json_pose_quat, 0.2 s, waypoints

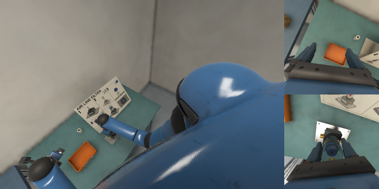R 436 -38 937, 0 0 -100, 64 -77 0, 60. L 442 282 1086, 44 23 -87, 47 -88 0, 94. Base. Camera 87 -48 1763, 46 -39 -80, -65 -76 0
{"right": {"position": [0.436, -0.038, 0.937], "rotation": [0.001, -0.940, -0.340, 0.000], "gripper": 0.060}, "left": {"position": [0.442, 0.282, 1.086], "rotation": [0.063, -0.937, -0.234, -0.250], "gripper": 0.094}, "base": [0.000, 0.000, 0.000]}

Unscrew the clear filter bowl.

{"right": {"position": [0.436, -0.037, 0.933], "rotation": [0.001, -0.940, -0.340, -0.002]}, "left": {"position": [0.441, 0.282, 1.086]}}
